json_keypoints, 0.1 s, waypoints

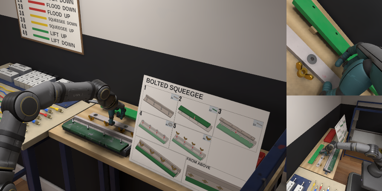R 647 59 16, 0 0 -100, 100 2 0, 22, tips 14 16 91, 13 64 92, 5 37 53. Base. Camera -318 -797 784, 71 54 -45, 59 -80 -2
{"arm": {"points": [647.0, 59.2, 136.5, 626.0, 58.3, 16.4, 668.3, 59.3, 16.5], "thumb": [14.4, 15.6, 91.1], "index": [13.5, 63.7, 92.3], "middle": [5.1, 37.3, 53.1]}, "base": [0.0, 0.0, 0.000]}

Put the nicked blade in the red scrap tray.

{"arm": {"points": [607.7, 65.7, 176.7, 587.6, 65.0, 56.6, 629.1, 66.3, 56.8], "thumb": [13.4, 16.8, 90.1], "index": [13.0, 63.5, 91.6], "middle": [5.1, 36.9, 59.8]}, "base": [0.2, 0.5, 0.000]}
